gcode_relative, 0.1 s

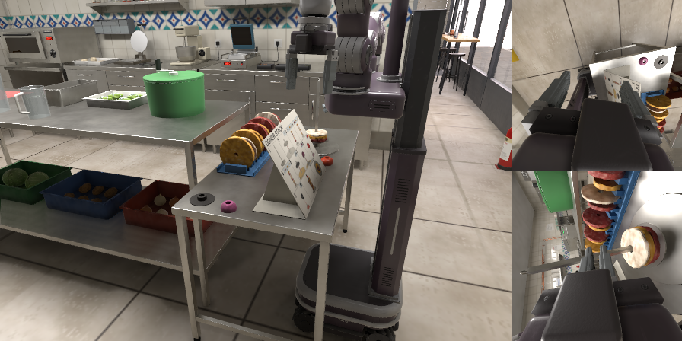R 219 -406 895, 87 41 -28, -20 -24 -95, 14. L 125 476 1169, 2 10 -99, 93 -36 -1, 94. Base. Camera -49 1300 1328, 33 -85 -41, -94 -35 -3

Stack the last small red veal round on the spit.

T1 G91 G1 X18.4 Y3.0 Z20.7 A-3.3 B1.8 C0.8 S13.8
